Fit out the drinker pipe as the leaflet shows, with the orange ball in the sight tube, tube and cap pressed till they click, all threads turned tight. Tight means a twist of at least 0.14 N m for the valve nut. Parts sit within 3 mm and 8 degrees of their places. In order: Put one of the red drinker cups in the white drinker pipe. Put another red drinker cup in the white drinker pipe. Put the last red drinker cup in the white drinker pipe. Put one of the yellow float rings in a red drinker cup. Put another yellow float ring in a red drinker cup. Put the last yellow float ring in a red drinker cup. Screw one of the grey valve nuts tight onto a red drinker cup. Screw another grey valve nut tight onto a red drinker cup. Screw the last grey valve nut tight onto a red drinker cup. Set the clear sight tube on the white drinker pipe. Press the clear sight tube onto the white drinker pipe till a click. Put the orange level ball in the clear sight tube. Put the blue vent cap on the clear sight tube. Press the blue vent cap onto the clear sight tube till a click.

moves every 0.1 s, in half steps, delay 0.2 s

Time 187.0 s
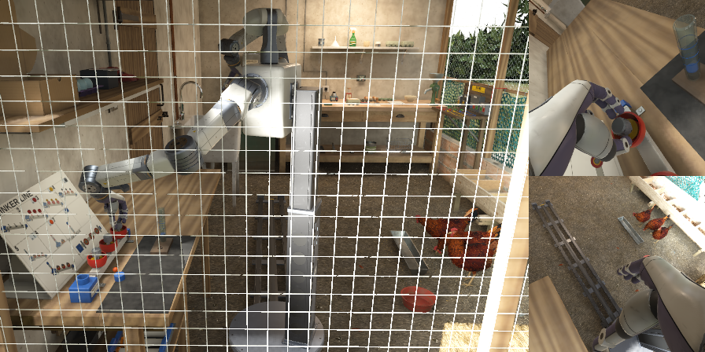C518 R465555753467592519582518555096t515488623i521606624m504606625r487607622l472604602e511479783 L371656593500600499494499400035t515478624i524428625m506428625r490460565l478461559e441584559

L500500503500426503500e523442465
L500500503499434502500
L502500501500440500500
L502500501502448501500
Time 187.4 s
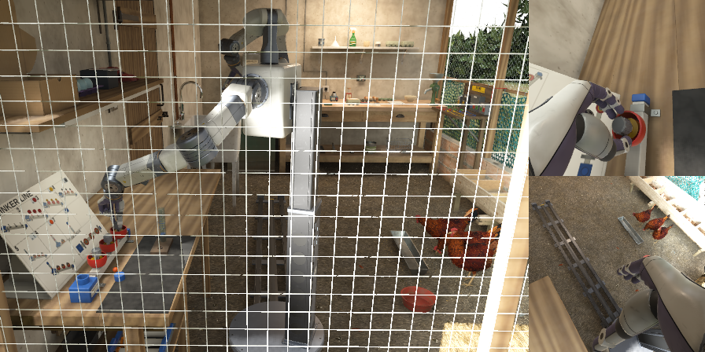C518 R466555753467592519582518555096t515488623i521606624m504606625r487607622l472604602e511479783 L370655593500600500558500418035t515478624i524428625m506428625r490460566l479461559e451573548

L502500501502454501500e509492494
L502500501503454500500e520516497
L500502503501452498500e530542502
L499502502498440499500e541572512
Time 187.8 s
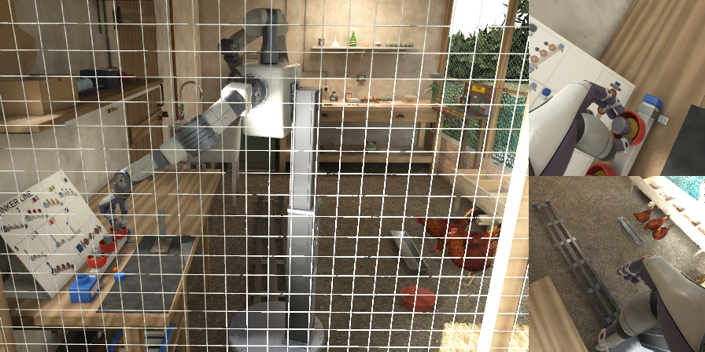C518 R465555753467592519582518555096t515488623i521606624m504606625r487607622l472604602e511479783 L371655594500600500585500447035t515478624i524428625m506428625r490460566l479461559e453566545

L498500499500424500500
L498498496499412502500
L498498496497404500500
L498500499498396499500
